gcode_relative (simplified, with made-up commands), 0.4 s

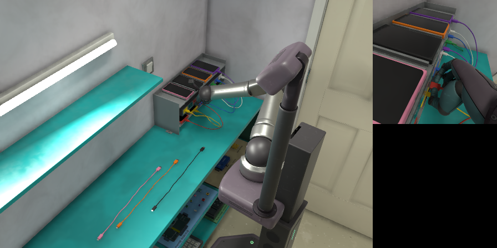R 613 -347 926, 49 5 -87, 10 -99 0, 4, tips 17 33 106, 19 60 108, 7 45 63, -10 43 57, -22 42 51. Base. Camera -343 1022 2165, 46 -61 -64, -79 -61 1

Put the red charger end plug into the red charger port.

G91 G1 X4.8 Y1.7 Z0.2 A0.4 B0.0 C-0.5 S0.0
M100 (thumb) 1.0 1.0 -1.1
M100 (index) 1.1 -0.3 -0.5
M100 (ring) 0.0 -0.1 -1.2
M100 (little) 0.7 0.1 -1.1
